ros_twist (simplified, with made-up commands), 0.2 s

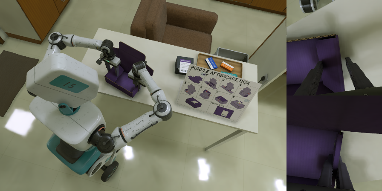R 475 -114 20, 0 0 -100, 6 -100 0, 9. L 463 92 48, 0 -6 -100, -7 100 -6, 60. Base. Camera -35 -457 1165, 38 22 -90, 59 -81 5

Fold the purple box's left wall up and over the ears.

right_twist: {linear: {x: 0.000, y: 0.000, z: 0.000}, angular: {x: 0.00, y: 0.00, z: 0.00}}
right_gripper: {position: 0.000}
left_twist: {linear: {x: -0.005, y: 0.033, z: -0.081}, angular: {x: 0.20, y: 0.01, z: 0.00}}
left_gripper: {position: 0.060}
cmd_vel: {linear: {x: 0.000, y: 0.000}, angular: {z: 0.00}}
